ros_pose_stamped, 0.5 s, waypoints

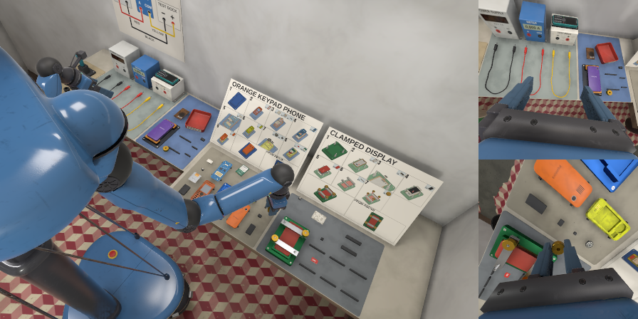R 460 -480 877, 1 -1 -100, 68 74 0, 25. L 452 329 1029, 64 -7 -77, -11 -99 0, 94. Base. Camera -91 -599 1879, 54 27 -80, 54 -84 8
right_pose: {position: {x: 0.4598, y: -0.4796, z: 0.8771}, orientation: {x: 0.364, y: 0.932, z: -0.002, w: 0.004}}
right_gripper: {position: 0.0246}
left_pose: {position: {x: 0.4520, y: 0.3287, z: 1.0286}, orientation: {x: 0.938, y: -0.051, z: 0.342, w: 0.020}}
left_gripper: {position: 0.0940}
base: {forward: 0.0000, left: 0.0000, turn_left: 0.000}

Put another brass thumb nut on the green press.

right_pose: {position: {x: 0.4349, y: -0.5248, z: 0.9009}, orientation: {x: -0.039, y: 0.999, z: -0.001, w: 0.002}}
right_gripper: {position: 0.0116}
left_pose: {position: {x: 0.4519, y: 0.3286, z: 1.0286}, orientation: {x: 0.938, y: -0.051, z: 0.342, w: 0.020}}
base: {forward: 0.0000, left: -0.0005, turn_left: 0.000}
